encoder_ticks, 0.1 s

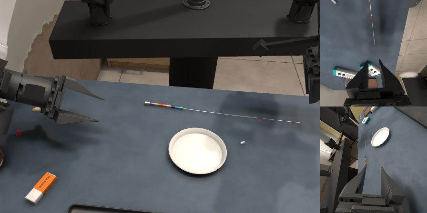R joints -19 54 76 89 38 97, 464 -266 86, -12 87 -48, 65 -30 -70, 42. L joints 20 26 91 61 109 98, 437 182 89, 14 30 -94, -98 20 -8, 30. Camera 913 -154 525, -72 3 -70, 3 100 1
1837,2664,2915,3056,2484,3153,42,2271,2343,3089,2740,3292,3167,30

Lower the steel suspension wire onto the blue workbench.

done
